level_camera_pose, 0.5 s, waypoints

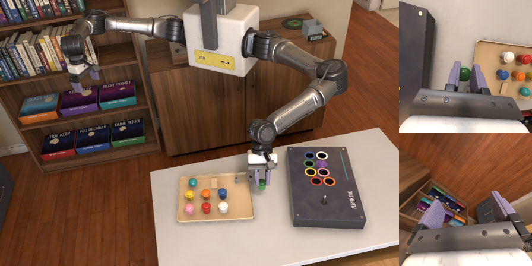R -546 770 1232, 1 100 -2, -43 -2 -90, 94. L 124 929 782, -3 90 -43, -100 0 6, 23. Base. Camera 1860, -6 66 75, 100 10 0
R363693558501600498457498410094 L531732445497590457400500506023 B500500500

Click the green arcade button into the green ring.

L573728468504591458400500491012
